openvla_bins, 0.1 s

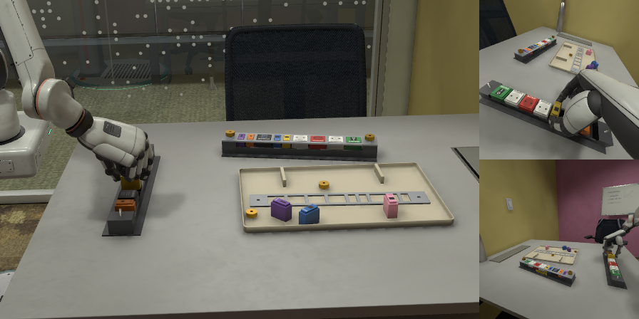R -257 35 1567, 2 69 72, 100 -2 -1, 23, tips 22 36 176, 22 95 178, 9 64 89, -14 60 80, -31 59 72. Base. Camera 741, -2 -91 -41

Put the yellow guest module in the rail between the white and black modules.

128 130 129 127 128 129 14 128 128 128 128 128 128 128 128 128 128 128 128 128 128 128 128 128 128
